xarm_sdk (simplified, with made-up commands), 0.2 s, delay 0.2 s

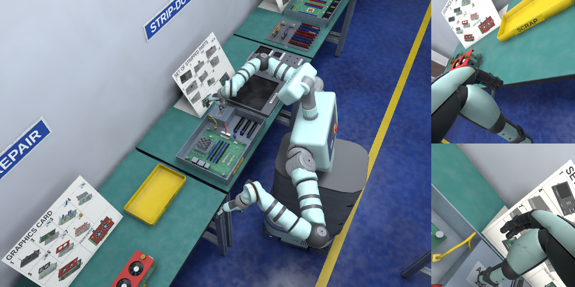R 589 -63 128, 1 -2 -100, 99 -14 2, 66, tips 12 0 105, 18 78 105, 3 78 105. L 319 489 113, 0 0 -100, -87 -50 0, 81, tips 13 10 103, 18 -89 104, 3 -90 105. Base. Camera 81 1096 1511, 24 -54 -80, -94 -33 -6
right.set_servo_cartesian([588.9, -63.3, 127.9, 179.0, 1.0, 81.8])
right.set_gripper_position(692)
right.move_thumb(12.1, -0.1, 104.7)
right.move_index(18.1, 78.0, 105.2)
right.move_middle(3.2, 78.2, 105.3)
left.set_servo_cartesian([318.7, 488.7, 112.9, 179.8, 0.2, -59.9])
left.set_gripper_position(850)
left.move_thumb(12.7, 10.3, 103.3)
left.move_index(17.8, -89.1, 104.3)
left.move_middle(3.4, -89.5, 105.2)
base.move(0.0, 0.0, 0.0)

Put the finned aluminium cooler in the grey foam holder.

right.set_servo_cartesian([589.4, 41.0, 127.6, 179.2, 0.3, 80.7])
right.set_gripper_position(689)
right.move_thumb(12.2, 0.0, 104.7)
right.move_index(18.0, 77.4, 105.2)
right.move_middle(3.2, 77.5, 105.2)
left.set_servo_cartesian([318.7, 489.0, 112.7, 179.8, 0.2, -59.9])
